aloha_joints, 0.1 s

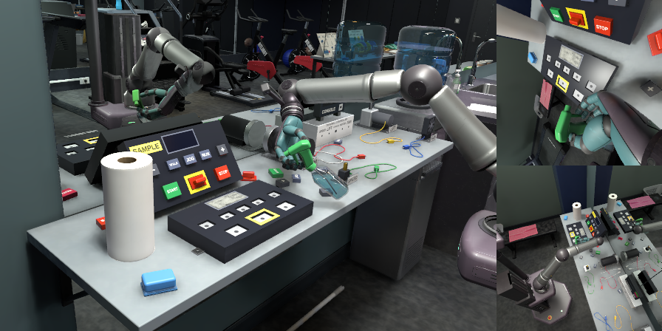R joints -7 50 -6 51 51 107 24, 552 214 146, -81 58 -9, 35 35 -87, 36, tips 14 21 124, 21 72 125, 4 73 125, -12 67 122, -28 68 109. Torso joints 476. Base. Camera 126 1178 514, 48 -80 -36, -85 -53 5
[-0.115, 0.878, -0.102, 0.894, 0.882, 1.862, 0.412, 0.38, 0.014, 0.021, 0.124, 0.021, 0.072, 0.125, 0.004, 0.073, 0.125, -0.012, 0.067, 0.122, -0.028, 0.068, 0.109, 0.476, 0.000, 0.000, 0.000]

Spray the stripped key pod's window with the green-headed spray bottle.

[-0.142, 0.965, -0.086, 0.759, 0.870, 1.922, 0.462, 0.22, 0.019, 0.031, 0.123, 0.021, 0.068, 0.125, 0.004, 0.070, 0.125, -0.012, 0.066, 0.122, -0.027, 0.068, 0.109, 0.476, 0.000, 0.000, 0.000]
